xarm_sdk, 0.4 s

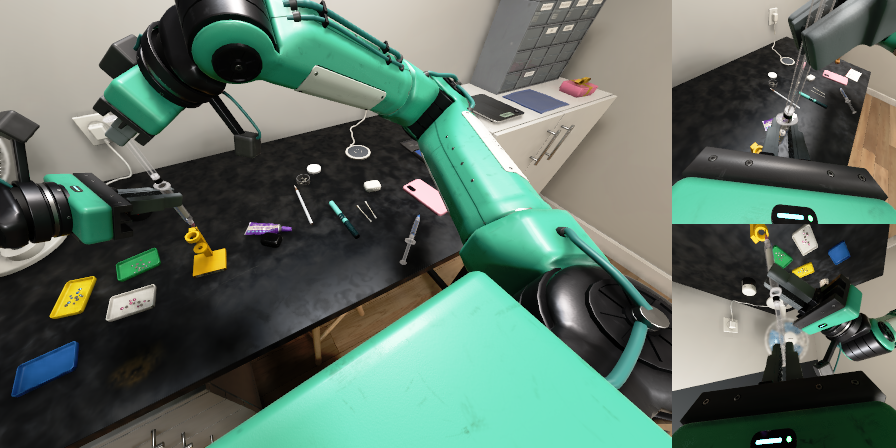R 511 38 350, 53 65 -54, -80 60 -6, 6. L 515 37 236, 36 -79 -50, -91 -41 -1, 13. Base. Camera 122 -40 506, 57 -34 -75, -51 -86 0
right.set_servo_cartesian([511.0, 37.8, 350.5, -173.8, 57.1, -121.9])
right.set_gripper_position(48)
left.set_servo_cartesian([515.4, 37.2, 235.8, -178.5, -60.3, -67.0])
left.set_gripper_position(98)
base.move(0.0, 0.0, 0.0)

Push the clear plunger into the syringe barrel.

right.set_servo_cartesian([511.6, 36.5, 344.1, -173.7, 57.4, -121.8])
right.set_gripper_position(0)
left.set_servo_cartesian([515.5, 36.6, 230.5, -178.9, -59.5, -66.6])
left.set_gripper_position(62)
base.move(-0.1, 0.0, 0.0)
